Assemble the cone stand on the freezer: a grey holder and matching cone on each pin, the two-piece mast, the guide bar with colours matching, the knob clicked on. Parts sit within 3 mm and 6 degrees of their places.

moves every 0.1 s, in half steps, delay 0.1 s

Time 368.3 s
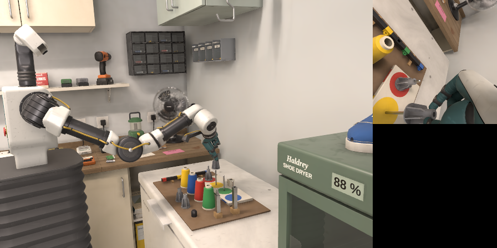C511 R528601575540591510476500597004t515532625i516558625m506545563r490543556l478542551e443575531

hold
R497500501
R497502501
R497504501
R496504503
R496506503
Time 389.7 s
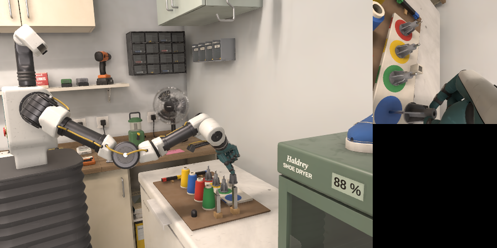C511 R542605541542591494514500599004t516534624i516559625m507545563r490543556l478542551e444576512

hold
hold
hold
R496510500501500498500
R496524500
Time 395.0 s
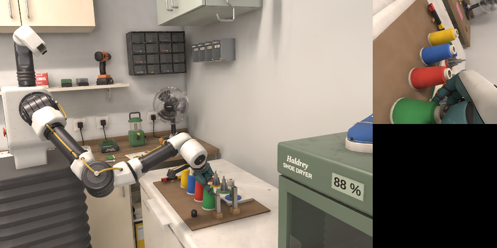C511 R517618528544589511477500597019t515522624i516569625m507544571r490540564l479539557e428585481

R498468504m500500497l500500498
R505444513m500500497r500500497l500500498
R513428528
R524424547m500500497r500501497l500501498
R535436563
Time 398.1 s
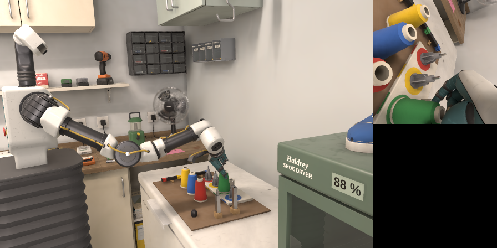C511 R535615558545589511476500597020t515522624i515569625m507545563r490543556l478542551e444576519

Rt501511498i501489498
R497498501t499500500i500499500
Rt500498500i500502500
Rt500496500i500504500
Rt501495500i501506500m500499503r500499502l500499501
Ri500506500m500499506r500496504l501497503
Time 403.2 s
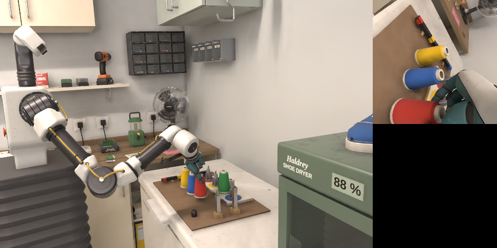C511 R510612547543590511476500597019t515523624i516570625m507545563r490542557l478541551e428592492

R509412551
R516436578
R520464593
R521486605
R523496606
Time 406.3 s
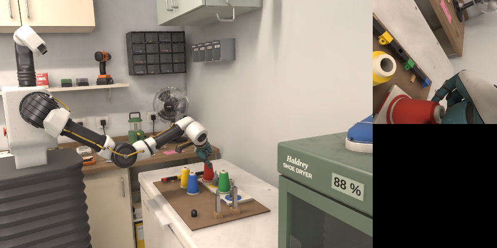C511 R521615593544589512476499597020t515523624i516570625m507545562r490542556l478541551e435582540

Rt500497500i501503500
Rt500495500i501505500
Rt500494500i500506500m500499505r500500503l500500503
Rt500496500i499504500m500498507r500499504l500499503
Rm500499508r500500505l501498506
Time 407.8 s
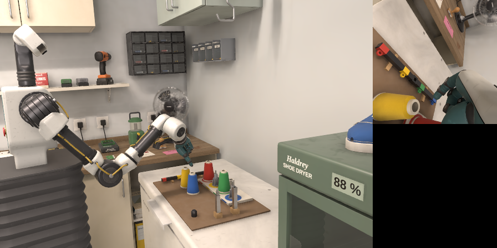C511 R498608585544589511476500597036t515512624i515582625m507543574r490541565l479540559e420599532

hold
R497498501500500500500
hold
Rt500501500
R496508500
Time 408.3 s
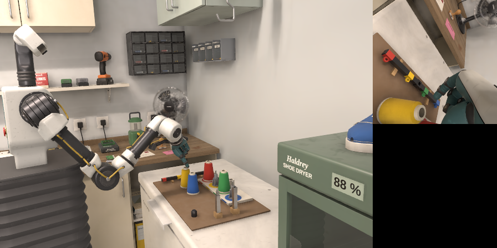C511 R495608584544589511476500597036t515512624i515582625m507543574r490540566l478539560e418601531

R496522500t500502500i500498500
R496530500t500505500i500495500
R497530501t500502500i500498500
R497528501t500505500i500495500
R497524501t500501500i500497500
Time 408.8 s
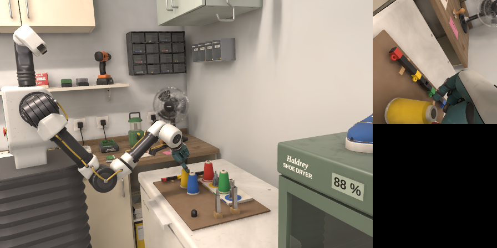C511 R495615584544589511476500597031t515515624i515578625m507543574r490540566l478539560e416603530

R497514501t500504500i500495500
R497506501t500504500i500495500
Ri500495500
Rt500504500i500495500
Rt500504500i500494500
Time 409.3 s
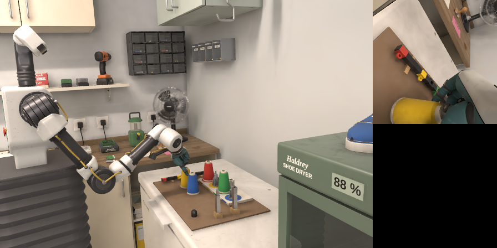C511 R495619584544589511476500597023t515520624i515572626m507543574r490540566l478539560e414604530

Rt500502500i500497500
Rt500510498i501489497m500500498r500500498l500501498
Rt501518496i502482495m500500497r500500497l501500497
Rt502522494i503479493m500500497l501501497
R498488499t502523494i503479494m500500497r500500497l501501497
R500470500m500500497r500500497
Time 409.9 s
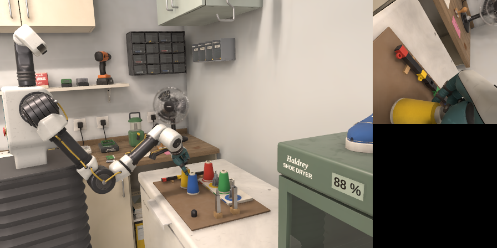C511 R495619584544589511476500597020t515522624i515569625m507543571r490540563l479539557e414604530

R507450499m500500497l500500498
R525432494m500500497r500500497l500500498
R544426487
R564434481i504478493m500500497r500501497l500501498
R576444478
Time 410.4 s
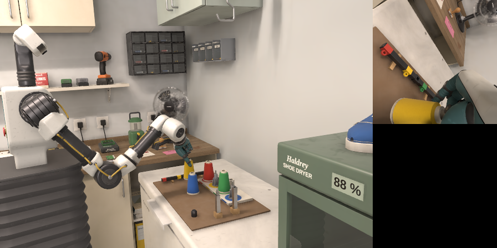C511 R500606583544589511476500597019t515522624i515569625m507543567r490540559l479540554e422598530

R581450478
R580452480m500501498r500501499l500501498
R578454479
R567466480
R544490487m500501499r499501499
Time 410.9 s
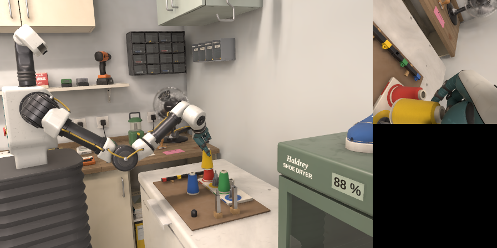C511 R521594577543590511476500597020t515522624i516569625m507544564r490542557l478542551e439581529

R520508494
hold
R497498501
hold
hold
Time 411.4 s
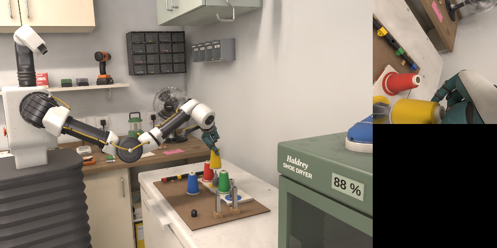C511 R528594575544589511476500597020t515522624i516569625m507545563r490542556l478542551e443575530

R496512503501500498500
R496528505
R496542503503500499500
R497544501
R496550498t503522494r500501500
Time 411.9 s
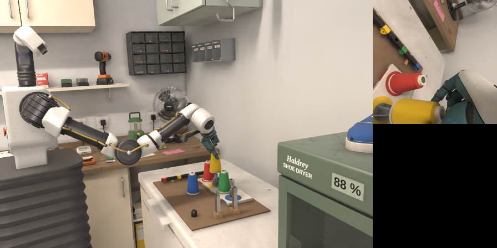C511 R528600576544589512476499597020t515522624i516569625m507545563r490542556l478542551e442577529

R496546500501500498500
R496544500
R497536501
R497524501
R496514500
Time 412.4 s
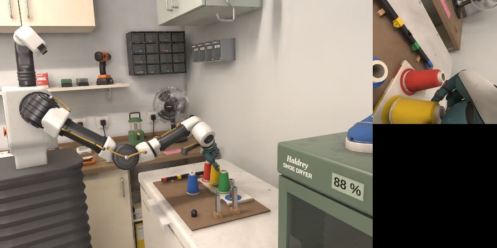C511 R528613576545589512476498597020t516522624i516569625m507545563r490543556l478542551e439581528

R496504500
hold
hold
R498498499t501511498i500489498
Rt500499500i500499500
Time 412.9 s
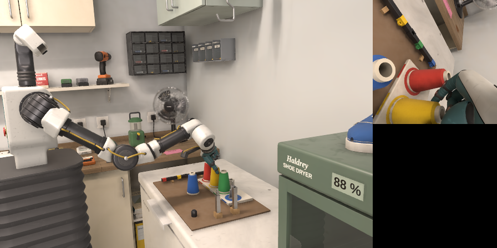C511 R528615576545589512476498597020t516522624i516569625m507545563r490543556l478542551e439582528

Rt500498500i500502500
R497498501t500496500i501504500
Rt500495500i500507500m500499503r500499502l500499501
Rt500495500i500507500m500499506r500500504l501498505
Rt500498500i499504500r500499504l500499504
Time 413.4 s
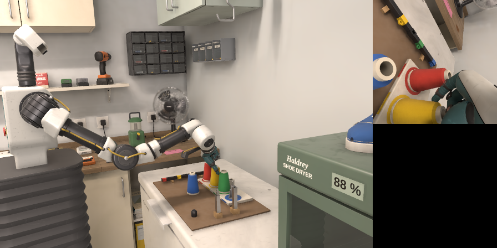C511 R528615575545589512476498597028t515517624i516575626m507545564r490542557l478541551e439582528

Ri499501500m499500506l501498504
R496492500t500497500i499503500m499500505r500497504l500499504
R496472500m500499505r500498505l501499504
R490454498500502500500t500496500i500504500l500501503
R468456489500508500500l501500502
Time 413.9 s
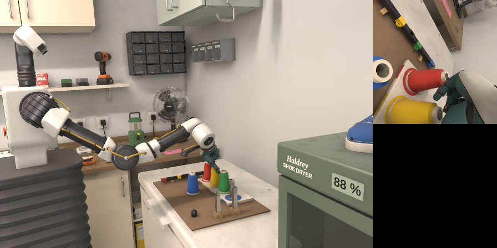C511 R528612575545589512477498597034t515513624i515580626m506543573r490540564l479539558e439582528

R439474480497516501500r500500501
R418488473497520501500r500500501
R406494469499524502500
R409500468498524504500
R428502475498520504500
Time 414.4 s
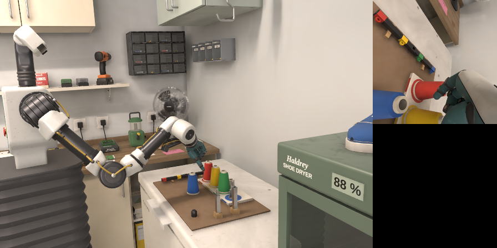C511 R510608569545589504493499600036t515511624i515582626m507543574r490540566l479539560e428595520

R454502485499512502500
R478500494
hold
hold
R499510502t500501500
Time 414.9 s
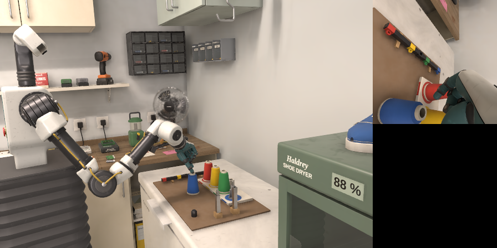C511 R502609566544590500500500600036t515511624i515582626m507543574r490540566l479539560e420602515

R497524501
R497532501t500506500i500495500r500500499l500500499
R497530501t500504500i500496500r500501500l500501500
R497528501t500506499i500494499
R497522501t500503500i500495500r500500501
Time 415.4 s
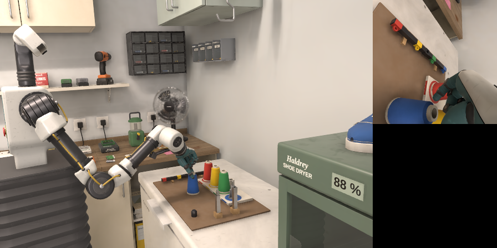C511 R502616566544590500500500600030t515516624i515578626m507543574r490540566l479539559e418603515

R497512501t500504500i500495500
Ri500495500l500499500
R497498501t500504500i500494500
Ri500495500
Rt500504500i500498500
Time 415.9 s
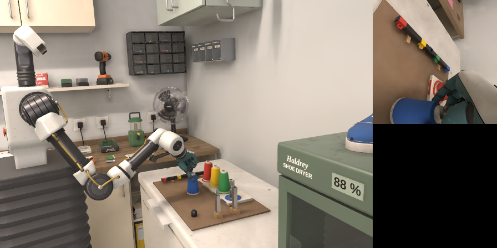C511 R502618566544590500500500600022t515520624i515571626m507543574r490540566l478539560e416604515

Rt500506499i501493498r500500499l500500499
Rt501515497i502485496m500500497r500500497l501500497
Rt502521495i503478494
Ri503480494m500500497r500500497l501501497
R497484501t502521495i503479494m500500497r500500497l501501497
R498460499m500500497r500500497
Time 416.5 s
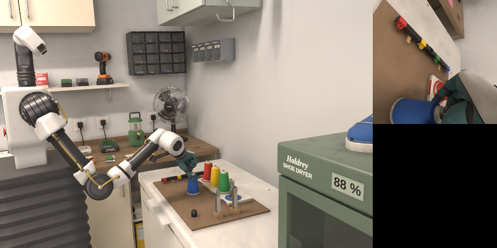C511 R502618566544590500500500600019t515522624i515569625m507543571r490540563l479539557e416604515

R504430495m500500497r500500497l500500498
R517408488t501522494m500500497r500500497l500500498
R537404478
R557412463m500500497r500501497l500501498
R573434452499502502500
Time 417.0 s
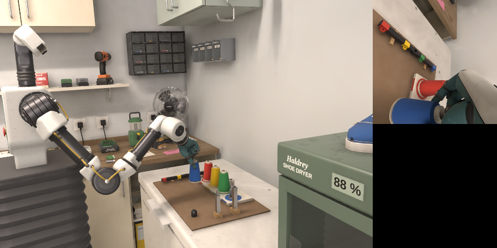C511 R506602563545589500500500600019t515522624i516569625m507543566r490540559l479540553e425598513

R582450448
R588458444t502521495m500501498r500501499l500501499
R586462443
R586474443
R580492447m500501499r499501499
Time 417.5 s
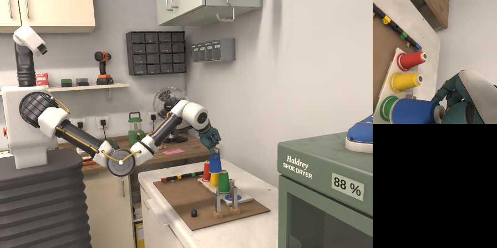C511 R529589549543590500501500600019t515522624i516569625m507544563r490541557l478541551e442580510

R563514459
R533532478
R507532494
R497516501
hold
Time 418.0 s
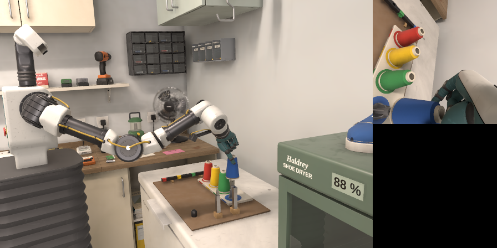C511 R542594540543590500501500600020t515522624i516569625m507545562r490542556l478542551e448569511

R496496500
hold
R496500500
R496512503501500498500
R498526504
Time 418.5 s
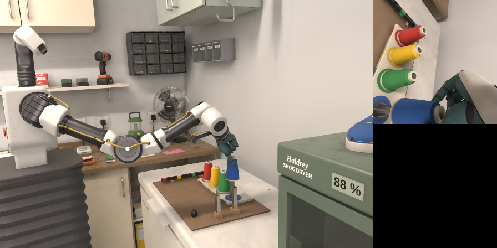C511 R542595540544590500501500600020t515522624i516569625m507545562r490542556l478542551e447570511

R496540503
R495546502501500498500
R495548502
R496546500
R496542500
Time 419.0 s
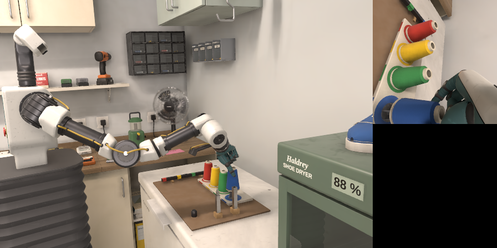C511 R542607541545589500501499600020t515522624i516569625m507545562r490542556l478542551e445574511

R496536500
R496524503
R496514503
Rt503521495r500501500
hold
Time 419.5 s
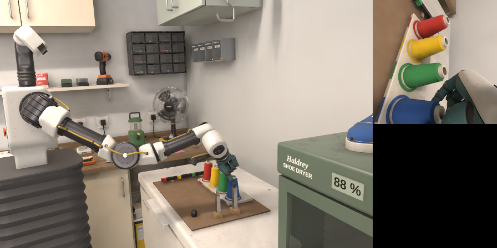C511 R542615541545589500501499600020t515522624i516569625m507545562r490542556l478542551e444576511

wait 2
R496498498t502516496i502484496
Rt500506499i500495499
Rt500499500i500501500
Rt500497500i500503500
R497498501t500495500i500504500
Rt500494500i500507500m500499505r500498503l500500503
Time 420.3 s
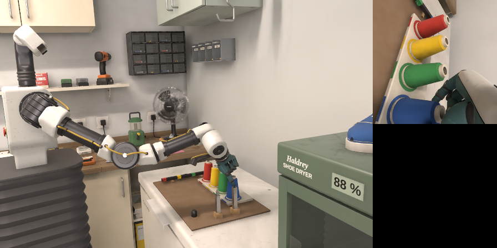C511 R542615541545589500501499600023t516521624i515571626m507545562r490543556l478542551e444576511

Rt500496500i500505500m500498507r500497504l500499503
Rt499498500m500499508r500498506l501498506
Rm500500506
R495494502t500501500m499500505l500500503
Rt500501500r500500502l500500502
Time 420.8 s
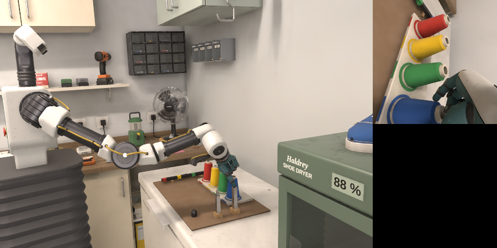C511 R542615541545589500501499600030t515515624i515578626m507543571r490540562l479540557e444576511

Rm500500502r500500502l500500502
Rr500500502
Rr500500502
R496494500
R496482500
R496462500
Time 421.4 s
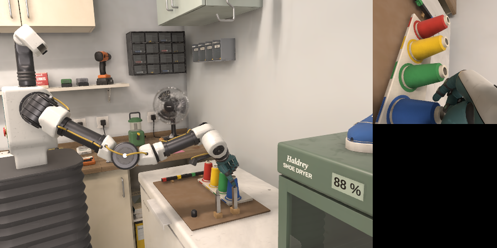C511 R542615541545589500501499600029t515516624i515578626m506543574r490540566l478540559e444576511

R497450496502506501500i500499500
R497456488504518506500
R497472479507528510500t500503500i500496500
R497484474507534512500t500510499i500490499m500500498r500500498l501500499
R497492474507536512500t500504500i500496500m499500500r501500500l501499500
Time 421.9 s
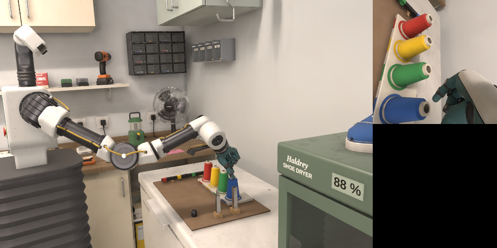C511 R542606538540591497515496599027t515518624i515575626m506543574r490540566l478540559e444576509

R497494474507534512500t500499500i500502500r500500501
R497492474508534511500t500496500i500504500m500500501r500500501
R497492474508534511500t500498500
R497492474507534512500
R497494474507534512500i500499500
